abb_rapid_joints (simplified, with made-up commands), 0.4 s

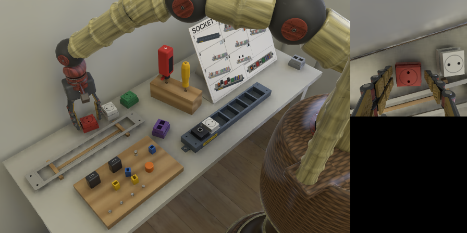R joints -46 63 14 51 0 51 44, 580 567 45, 1 1 -100, 4 -100 -1, 66. Torso joints 257. Base. Camera -268 649 879, 62 -31 -72, -44 -90 0
MoveAbsJ [-45.9,63.3,13.6,50.9,-0.2,51.0,43.9], v10, fine, tool0;
g_MoveTo 66.4;
Set_torso [257.2];
Set_base [0.0,0.0,0.0];

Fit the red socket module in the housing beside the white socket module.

MoveAbsJ [-45.9,63.4,13.5,50.9,-0.2,51.2,43.8], v10, fine, tool0;
g_MoveTo 38.4;
Set_base [-0.1,0.2,0.0];
